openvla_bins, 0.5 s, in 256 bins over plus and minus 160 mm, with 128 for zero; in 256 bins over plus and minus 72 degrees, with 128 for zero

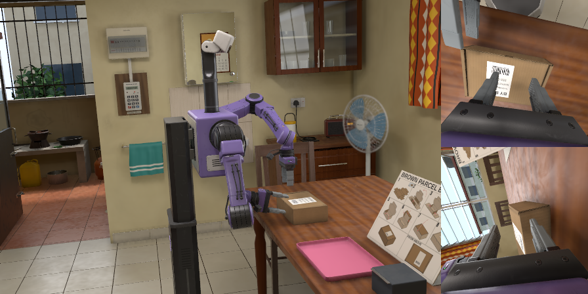R 281 252 2000, 98 16 10, -17 97 14, 60. L 314 161 2113, 6 98 18, -17 -16 97, 60. Base. Camera 1476, -6 -98 -18

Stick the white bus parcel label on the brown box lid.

139 114 77 128 128 128 162 103 94 192 128 128 128 163 128 128 128
